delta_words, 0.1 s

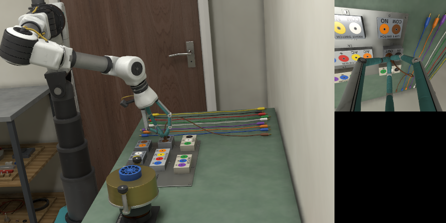R -81 601 1567, 28 94 21, 55 -33 77, 3, tips 0 -5 197, 8 2 198, -9 2 198. Base. Camera 664, -3 31 95, 99 11 0

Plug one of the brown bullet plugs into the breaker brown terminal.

R right 4 up 5 away 4 tipnear 10 cw 1 tipleft 13 open 13t500492503i504506502m497507502 B500500500
